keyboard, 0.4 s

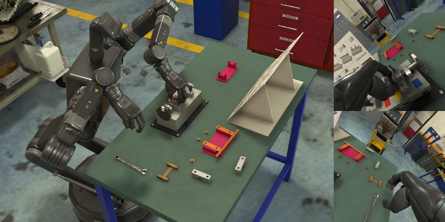R -200 1058 1110, 0 100 0, 78 0 -63, 34, tips 15 22 124, 24 71 125, 7 71 125, -10 40 66, -21 39 59. L -43 1168 1375, 3 100 -4, -81 5 58, 23, tips 15 -25 124, 24 -61 126, 7 -67 126, -10 -43 56, -22 -41 51. Camera 2119, -5 67 74, 100 7 0

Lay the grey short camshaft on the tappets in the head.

R> x1 L> s1 z6 thumb 0 7 1 index -1 -4 0 middle 0 -5 0
